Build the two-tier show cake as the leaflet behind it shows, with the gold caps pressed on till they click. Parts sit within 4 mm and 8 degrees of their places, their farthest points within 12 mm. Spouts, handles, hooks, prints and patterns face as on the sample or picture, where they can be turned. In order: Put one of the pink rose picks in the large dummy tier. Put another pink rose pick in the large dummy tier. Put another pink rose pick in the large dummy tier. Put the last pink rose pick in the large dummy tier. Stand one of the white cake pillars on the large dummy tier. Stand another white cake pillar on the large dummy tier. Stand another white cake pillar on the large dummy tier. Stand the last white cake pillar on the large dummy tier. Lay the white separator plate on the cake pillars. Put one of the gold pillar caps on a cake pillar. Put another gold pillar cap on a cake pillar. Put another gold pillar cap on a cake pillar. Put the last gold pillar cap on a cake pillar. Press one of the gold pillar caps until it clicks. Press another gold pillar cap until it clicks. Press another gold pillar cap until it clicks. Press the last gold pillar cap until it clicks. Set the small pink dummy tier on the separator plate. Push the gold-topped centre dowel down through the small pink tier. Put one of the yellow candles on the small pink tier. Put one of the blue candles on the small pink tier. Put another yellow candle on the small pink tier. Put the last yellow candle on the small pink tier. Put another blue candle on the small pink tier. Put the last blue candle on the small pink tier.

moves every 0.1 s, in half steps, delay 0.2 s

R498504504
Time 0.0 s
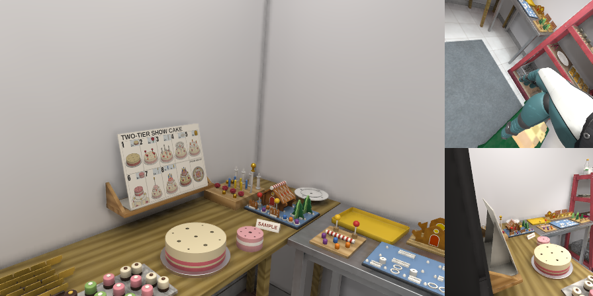C514 R647605173500600500521500598096t515488623i521606624m504606625r487607622l472604602e643523077

hold
B502499501
B504498503
B507497504
B509496505
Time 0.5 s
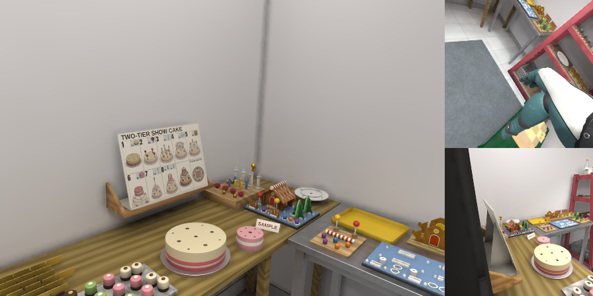C514 R647605174500600500521500598096t515488623i521606624m504606625r487607622l472604602e644524078

R498502504 B511494506
B513493508
B516493509
B518492510
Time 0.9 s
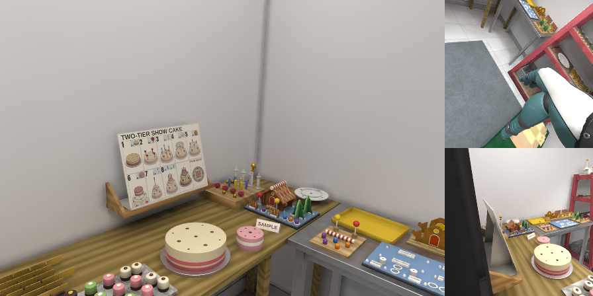C514 R648605180500600500519500598096t515488623i521606624m504606625r487607622l472604602e647524082

B520490511
B522489513
B524488514
B527488515
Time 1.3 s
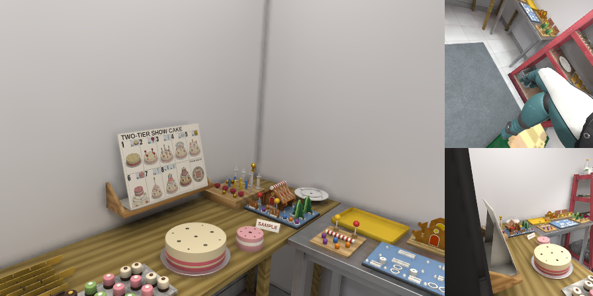C514 R651605190500600500516500599096t515488623i521606624m504606625r487607622l472604602e654525092

B529487516
B531486517
B532485518
B534484519
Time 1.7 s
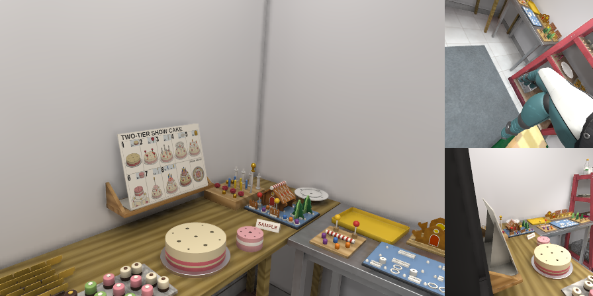C514 R653605205500600500512500599096t515488623i521606624m504606625r487607622l472604602e660525107

B536483520
B538482522
B540482523
B542481524
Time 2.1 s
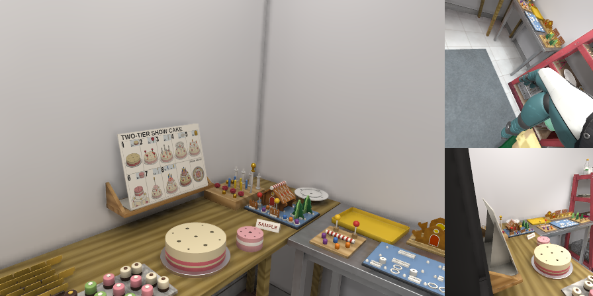C514 R655605221500600500507500600096t515488623i521606624m504606625r487607622l472604602e666525120

B542480523
B543479525
B546479526
B548478527
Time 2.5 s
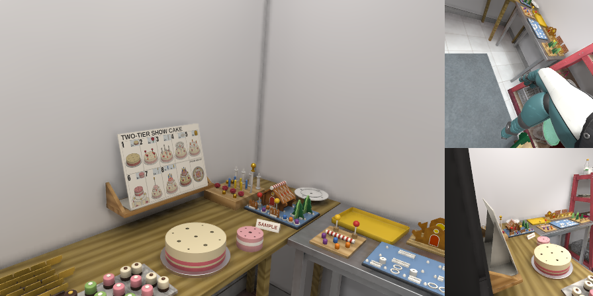C514 R655605242500600500500500600096t515488623i521606624m504606625r487607622l472604602e674525142

B549478527
B550477529
B551477529
B553476530
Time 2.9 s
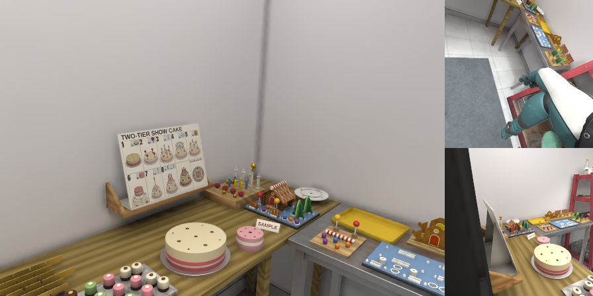C514 R654605271500600500491500600096t515488623i521606624m504606625r487607622l472604602e681525176

B554475530
B555475531
B555475531
B556475531
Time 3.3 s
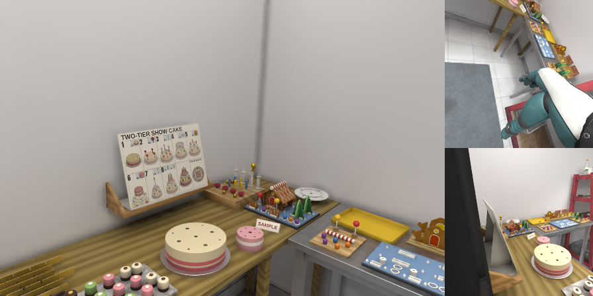C514 R651605295500600500484500599096t515488623i521606624m504606625r487607622l472604602e685525199

B557474532
B558474533
B559473533
B559473533
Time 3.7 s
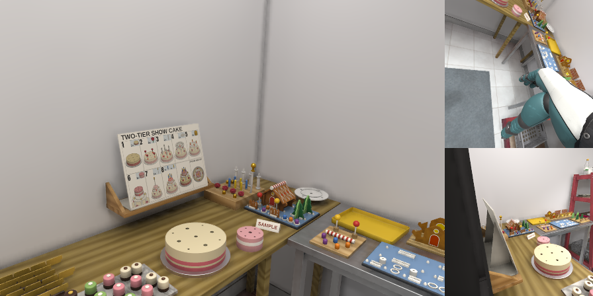C514 R645605327500600500474500597096t515488623i521606624m504606625r487607622l472604602e688525239

B560473534
B560473534
B560473534
B560473534
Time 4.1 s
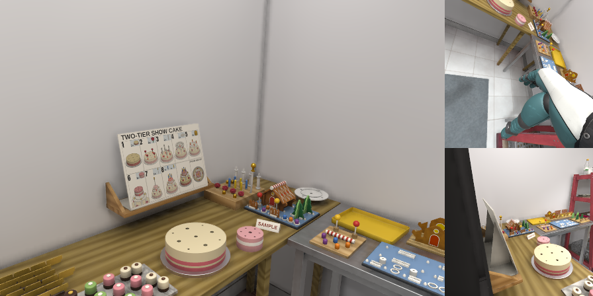C514 R636605357500600500465500594096t515488623i521606624m504606625r487607622l472604602e687525273

B560473534
B559473533
B560473534
B561473534
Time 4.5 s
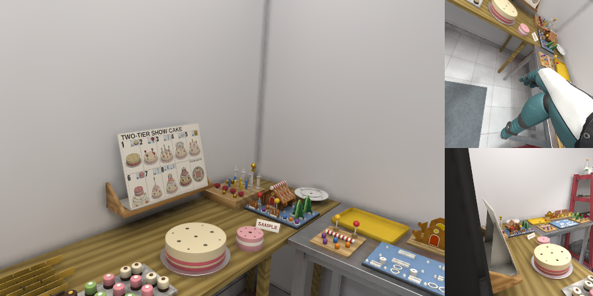C514 R625605382500600500457500590096t515488623i521606624m504606625r487607622l472604602e684525299

B559473533
B558473533
B559473533
B558474532
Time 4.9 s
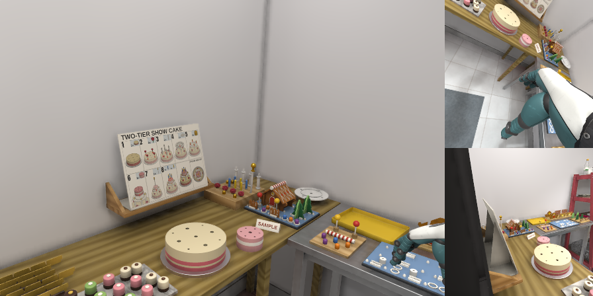C514 R610605410500600500449500586096t515488623i521606624m504606625r487607622l472604602e677525333

B558474532
B557474532
B556474532
B555475532
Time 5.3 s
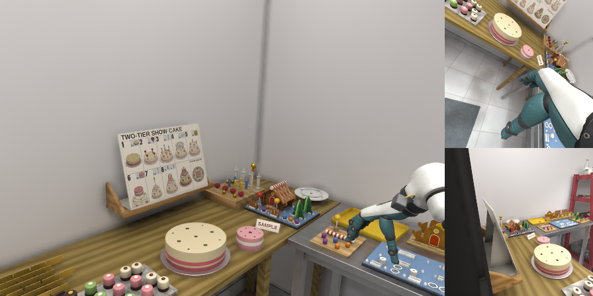C514 R592605438500600500440500580096t515488623i521606624m504606625r487607622l472604602e665525372

B554476531
B553476530
B552476529
B551476529
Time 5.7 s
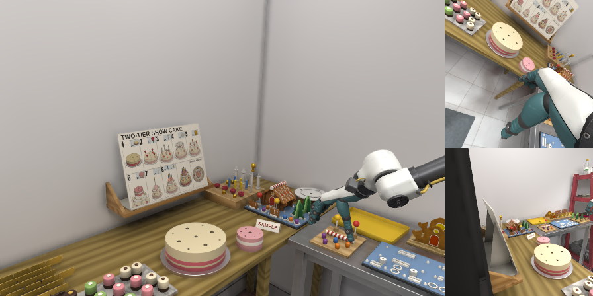C514 R574605460500600500433500574096t515488623i521606624m504606625r487607622l472604602e653525401

B550477528
B548478527
B546479526
B545480525
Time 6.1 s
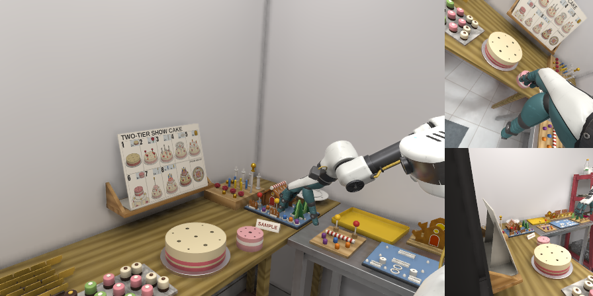C514 R556605479500600500427500569096t515488623i521606624m504606625r487607622l472604602e639525426

B544480525
B542481523
B540481523
B538482522
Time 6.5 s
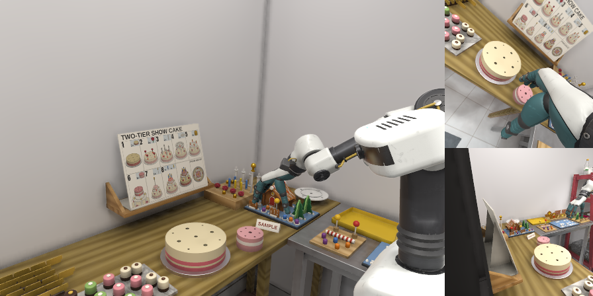C514 R539605494500600500423500563096t515488623i521606624m504606625r487607622l472604602e625525448

B537483521
B535484519
B533484519
B531485518
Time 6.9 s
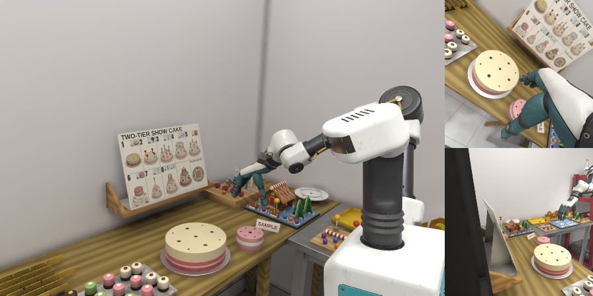C514 R524605506500600500419500559096t515488623i521606624m504606625r487607622l472604602e613525465

B529486516
B527487515
B525488514
B523489513
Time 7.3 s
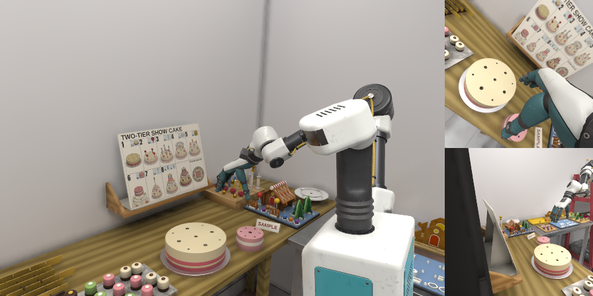C514 R511605516500600500416500555096t515488623i521606624m504606625r487607622l472604602e602525478

B521490512
B518491511
B516493510
B514494508
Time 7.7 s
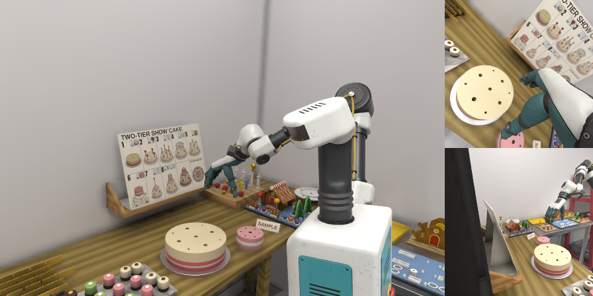C514 R502605521500600500415500552096t515488623i521606624m504606625r487607622l472604602e596525486

B512494506
B510495505
B508496504
B505498503
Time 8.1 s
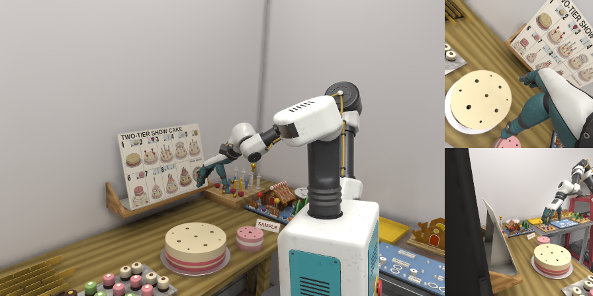C514 R496605525500600500414500550096t515488623i521606624m504606625r487607622l472604602e589525493

B503499502
hold
hold
hold
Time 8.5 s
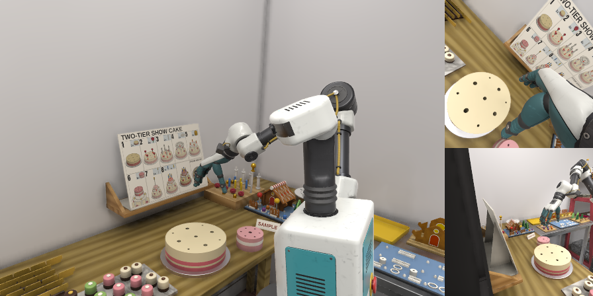C514 R494605526500600500413500550096t515488623i521606624m504606625r487607622l472604602e587525494

hold
B499496504
B498489511
B496481520
B494473528
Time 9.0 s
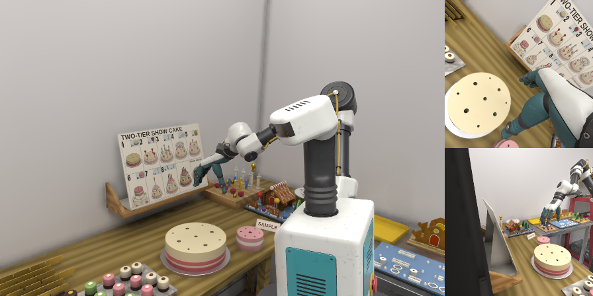C514 R493605526500600500413500549096t515488623i521606624m504606625r487607622l472604602e587525494

B492465536
B491459542
B491455547
B491454548
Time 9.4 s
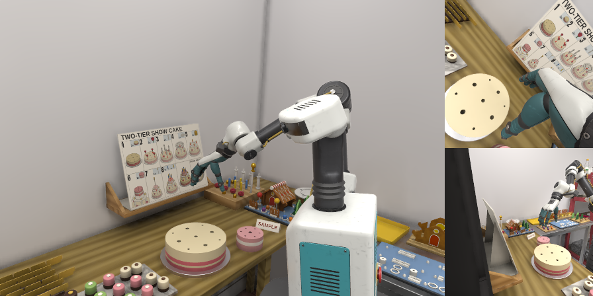C514 R491605529500600500408500540096t515488623i521606624m504606625r487607622l472604602e587525508

B490452550
B490453549
B490455546
B492460542
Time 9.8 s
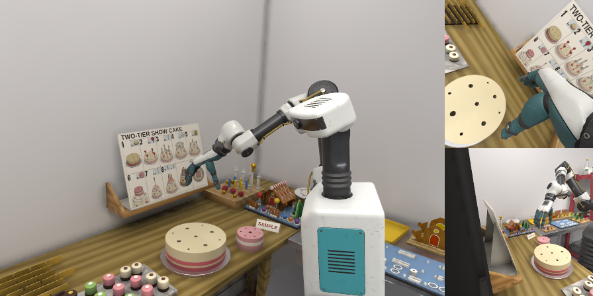C514 R486607535501600499404501527096t515488623i521606624m504606625r487607622l472604602e585523524

B493466537
B495472530
B496479522
B498488512
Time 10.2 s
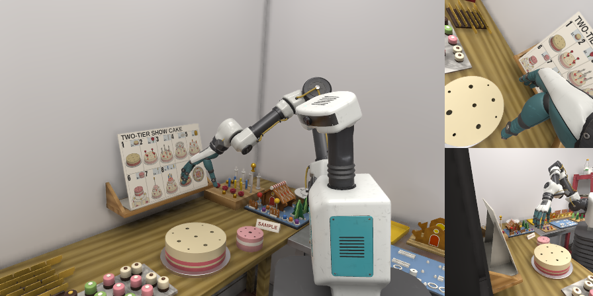C514 R483605535500600500402500517096t515488623i521606624m504606625r487607622l472604602e583522531

hold
hold
hold
R487492498509500499500
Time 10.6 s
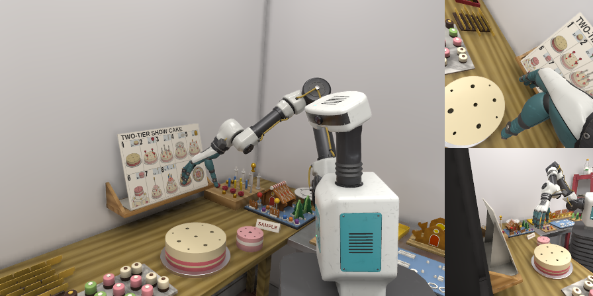C514 R484606536499600496401500514096t515488623i521606624m504606625r487607622l472604602e579522537

hold
hold
hold
R492496495
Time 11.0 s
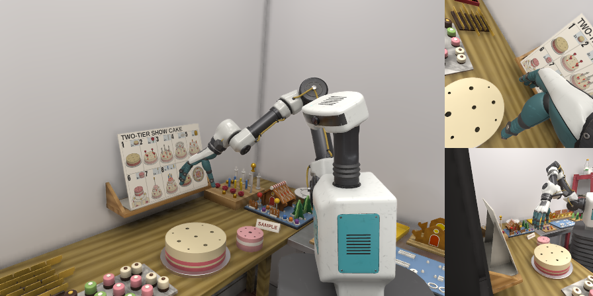C514 R482606536499600498401500514096t515488623i521606624m504606625r487607622l472604602e578522537

R492496495504498500500
hold
R493494497
R493500497500500500500
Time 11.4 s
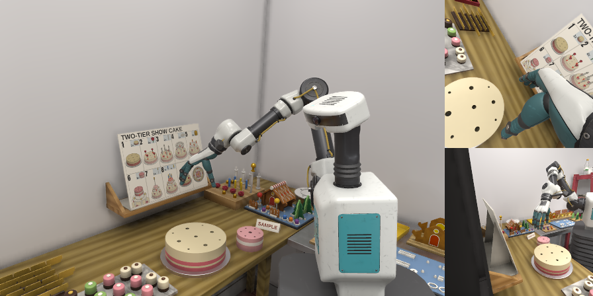C514 R482606536499600499401499514096t515488623i521606624m504606625r487607622l472604602e578522537

hold
Ri501500500m501500500r500484501l500495502
Ri502500500r500456492l502471507
Rm502500500r502437465l506442492
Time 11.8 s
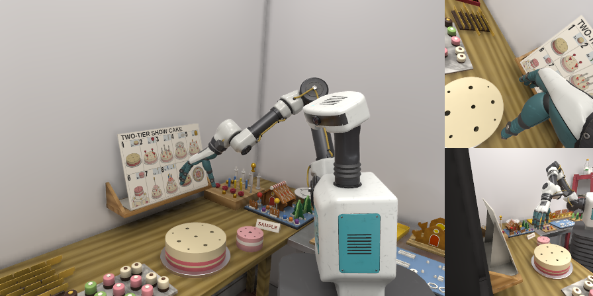C514 R482606536499600499401499513096t515488623i521606624m504606625r487606622l472604602e578522537

Ri502500500r503451448l507441464
Rr502477456l505465455
Rl501491465
Rr500500495l500500488
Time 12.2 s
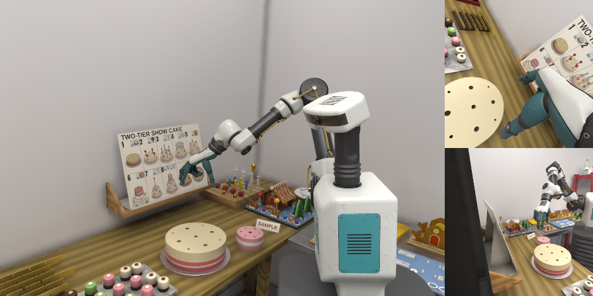C514 R482606536499600499401499513096t515488623i523605624m506606625r490540581l479540584e578522537

Rr500500498l501500498
R493496497r500500498l501500498
R491492501501502502500
R485486507500504504500r500500498
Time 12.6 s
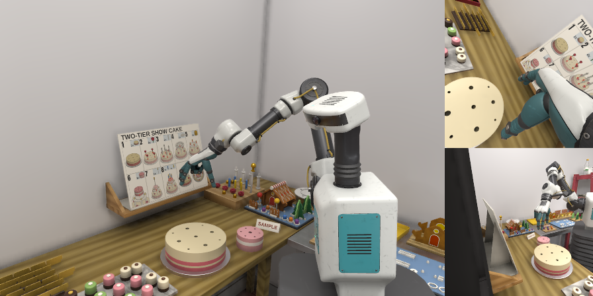C514 R482606536499600499401499514096t515488623i524605624m506606625r490540569l479538563e578522537

R482482516500506507500l500500499
R477476524497508511500r500501499l500500499
R472468534497510514500
R470462542496512517500
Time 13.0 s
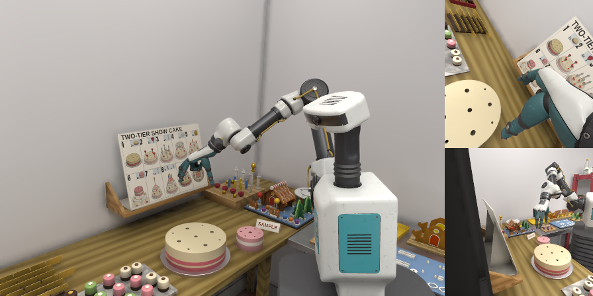C514 R480603539495600498402495517096t515488623i524605624m506606625r490540567l479539560e579524540

R469456552497514518500
R468452562496518521500
R468448574496522524500
R471448586494524525500
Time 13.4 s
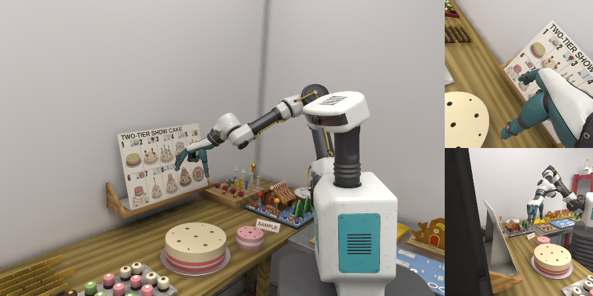C514 R475597547485599497404486524096t515488623i524605624m506606625r490540566l479539560e581528546

R475448597493528528500
R481450610493532530500
R487456621491536531500
R494462631488538531500
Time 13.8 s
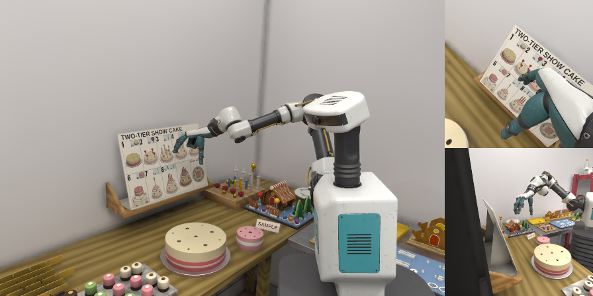C514 R470587564468595496413472540096t515488623i524605624m506606625r490540566l479539560e586537555

R503470639488540531500
R512482645488544531500
R522496653484548531500
R531510657476554534500
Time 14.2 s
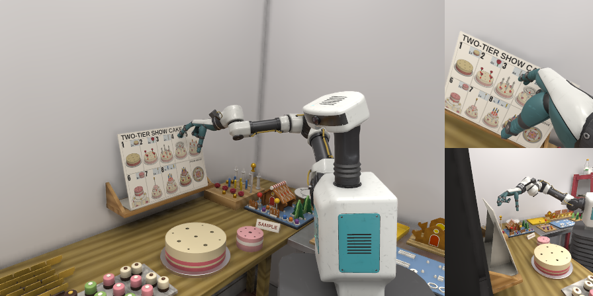C514 R470579593447585500436459565096t515488623i524605624m506606625r490540566l479539560e591557568

R538520657466560540500
R544528649458564547500
R550538643454566552500
R564548646462566545500
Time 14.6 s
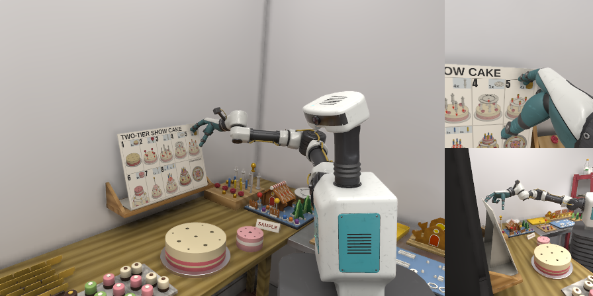C514 R477582623429570508475465590096t515488623i524605624m506606625r490540566l479539560e592578574

R581550643483554518500i500501500
R586546625503538486500e470594497
R579546597512522467500e465574496
R568550576510512459500
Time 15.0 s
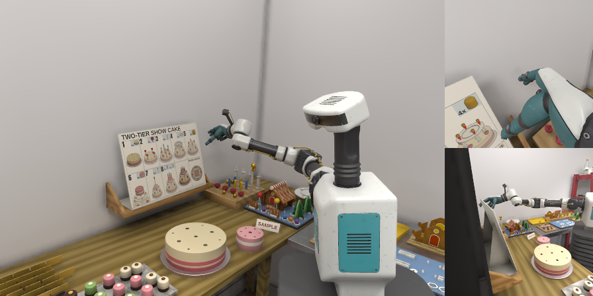C514 R489589648422559522512479597096t515488623i524606624m506606625r490540566l479539560e590594576

R560558559506508456500
R552566546501504455500
R545572531499500456500
R535574518494496459500
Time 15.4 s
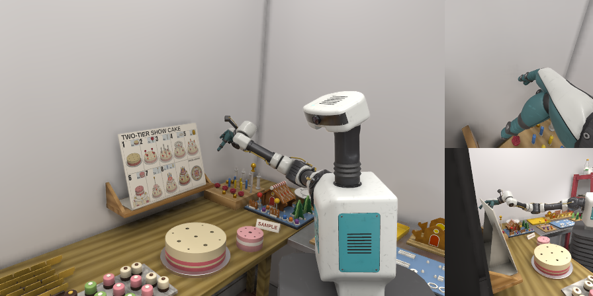C514 R504602665445577532512470595096t515488623i524605624m506606625r490540566l479539560e581608574

R529574508491492459500
R519572500490490461500
R509568492489488462500
R505564485489486467500
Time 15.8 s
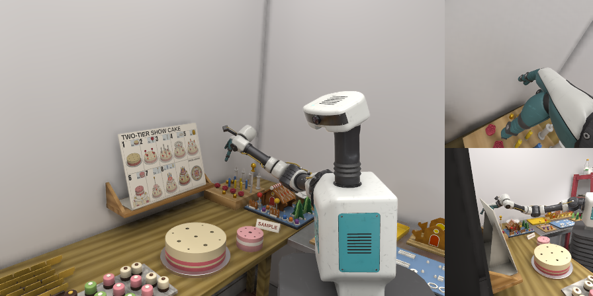C514 R510614668463589526502472596096t515488623i524605624m506606625r490540566l479539560e576611573

R499558479488484470500
R497552476489484471500
R493544476489484474500
R491538475489484479500
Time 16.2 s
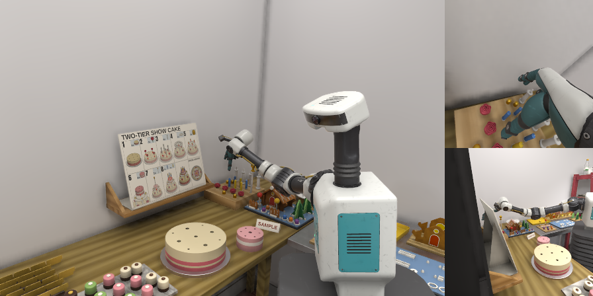C514 R512628665483597516486482597096t515488623i524605624m506606625r490540566l479539560e567615570

R490532476491484482500
R493526476493486485500
R495518480495490489500
R497514483495492491500
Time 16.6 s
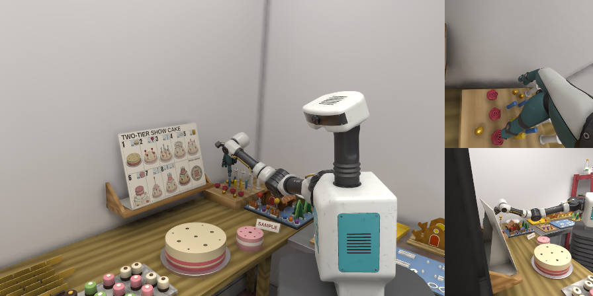C514 R510634662493599509475489596096t515488623i524605624m506606625r490540566l479539560e562615569

R498510485
hold
hold
R501498494502500499500
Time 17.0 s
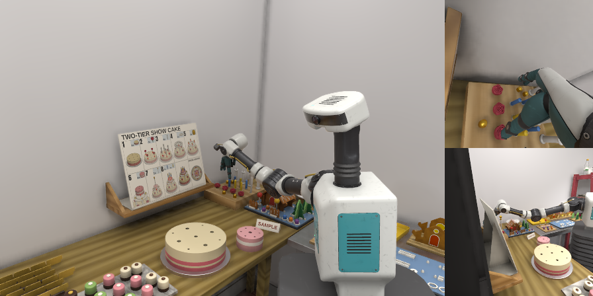C514 R509636660498600506470494595096t515488623i524605624m506606625r490540566l479539560e559615568

hold
hold
R500516493t500508501i500491501m500492500
R502534492t500512501i500488501m500488500
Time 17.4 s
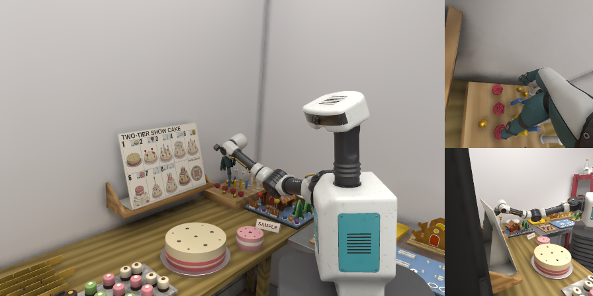C514 R510636660498600507470493595096t515488623i524605624m506606625r490540566l479539560e559615568

R503556493t500512501i500488500m500488500
R503564493t500512500i500490500m500488500
R501560494t500513500i500489500m500488500
R500546493t500513500i500488500m500488500
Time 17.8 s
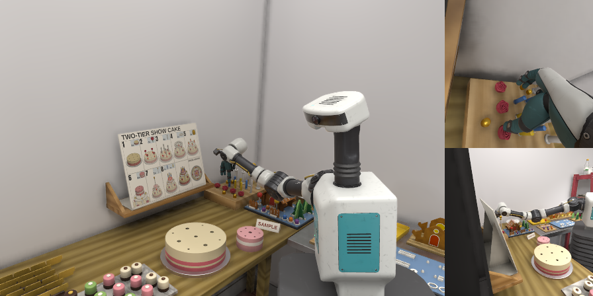C514 R510645660498600507470493595076t515501624i524591625m506593625r490540566l479539560e562619567

R500524493t500502500i500500499m500499500
R501510490t501517499i499493500m500492499r500500498l500501498
Rt500503500i500496500m500495500r500500499l500501500
Rt500503500m500495500
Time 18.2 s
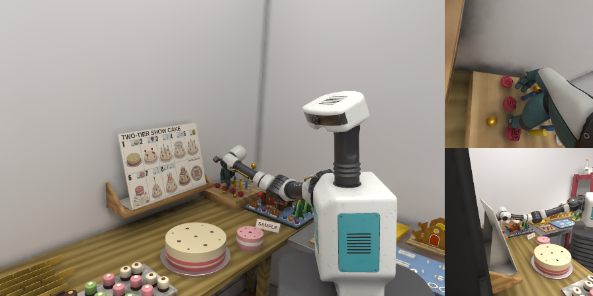C514 R510651660498600507470493595057t515512624i524584625m506584625r490540566l479539560e563621567

Rt500512498i500492499m500493499l501500500
Rt500498500i500499500m500499500r500500501l500499500
Ri500501500
Rm500503501
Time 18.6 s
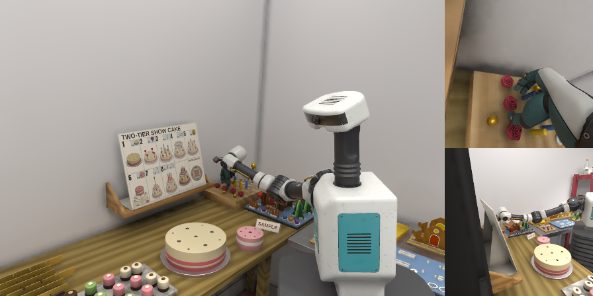C514 R510651660498600507470493595036t515524624i523574625m506575625r490540565l479539559e563621567

hold
Rt500499500
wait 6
R501498490
hold
hold
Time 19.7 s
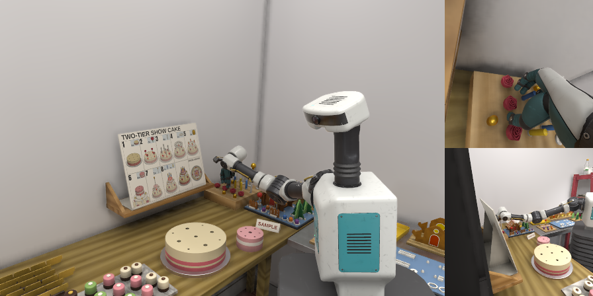C514 R510651660498600507470493595047t515516624i524578625m506578626r490540566l478539559e563621567

R501500494
R501500494
R499508491t500505500i500495500m500495500
R499520487
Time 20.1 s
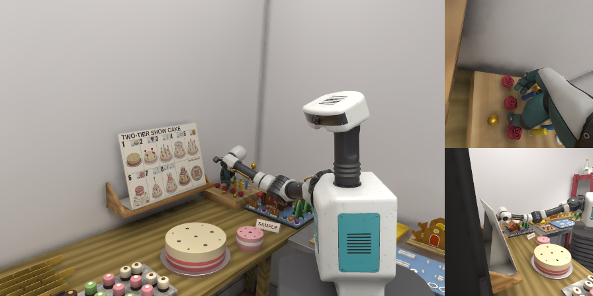C514 R509651660498600507470493595047t515516624i524578625m506578626r490540566l478539559e564622567

R499528487t500505500m500495500
R499524491t500504500i500495500m500494500
R500516493t500504500m500495500
Rt500504500i500495500m500494500
